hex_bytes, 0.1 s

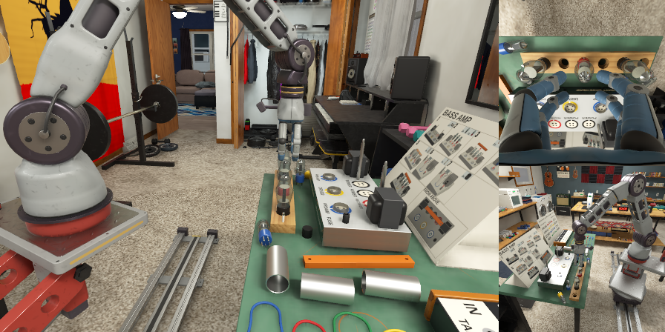R 109 239 779, -1 100 0, 9 0 100, 44, tips 18 -30 147, 18 30 147, -18 30 146, -18 -30 147. Camera 391, 0 34 94, 100 -1 0

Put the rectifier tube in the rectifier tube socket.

800800800800800800A65800800800800800800800800800800800800
